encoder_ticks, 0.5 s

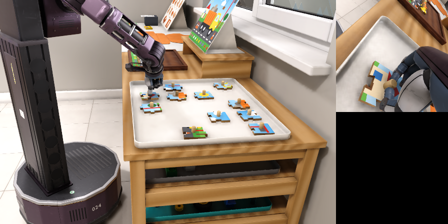R joints 73 123 -114 97 144 -53 -109, 143 -483 758, 0 0 -100, 66 75 0, 3, tips 15 27 89, 16 48 91, 5 37 60, -8 34 53, -18 33 48. Torso joints 559. Base. Camera -492 -1239 1161, 63 65 -43, 73 -69 2
2873,3445,746,3154,3683,1448,802,3,15,27,89,16,48,91,5,37,60,-8,34,53,-18,33,48,559,0,0,2048

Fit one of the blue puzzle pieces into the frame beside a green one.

2753,3456,922,3324,3646,1526,979,0,15,31,89,16,44,90,5,37,56,-8,34,50,-17,34,45,556,0,0,2048
